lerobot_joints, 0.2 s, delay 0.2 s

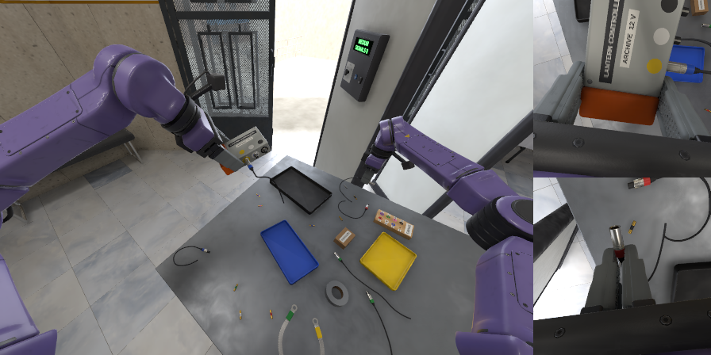R joints 98 45 80 58 62 108 111, 628 -389 104, 0 0 -100, -73 68 0, 9. L joints 115 50 100 109 83 93 -29, 475 86 339, 32 -47 -83, -90 -43 -10, 72. Torso joints 722. Base. Head 0 44. Camera 132 0 591, 72 0 -69, 0 -100 0
{"right_j1.pos": 98.1, "right_j2.pos": 45.1, "right_j3.pos": 79.8, "right_j4.pos": 57.9, "right_j5.pos": 62.4, "right_j6.pos": 108.2, "right_j7.pos": 110.8, "right_grip.pos": 9, "left_j1.pos": 114.7, "left_j2.pos": 50.4, "left_j3.pos": 100.2, "left_j4.pos": 109.2, "left_j5.pos": 83.0, "left_j6.pos": 92.5, "left_j7.pos": -29.2, "left_grip.pos": 76, "t1.pos": 721.5, "forward.pos": 0.0, "left.pos": 0.0, "turn_left.pos": 0.0, "pan.pos": 0.1, "tilt.pos": 44.0}

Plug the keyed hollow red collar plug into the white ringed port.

{"right_j1.pos": 108.3, "right_j2.pos": 44.4, "right_j3.pos": 79.7, "right_j4.pos": 70.4, "right_j5.pos": 60.9, "right_j6.pos": 118.5, "right_j7.pos": 116.6, "right_grip.pos": 0, "left_j1.pos": 115.0, "left_j2.pos": 50.5, "left_j3.pos": 100.8, "left_j4.pos": 110.0, "left_j5.pos": 81.7, "left_j6.pos": 91.3, "left_j7.pos": -32.1, "left_grip.pos": 65, "t1.pos": 721.2, "forward.pos": 0.0, "left.pos": 0.0, "turn_left.pos": 0.0, "pan.pos": 0.1, "tilt.pos": 44.0}
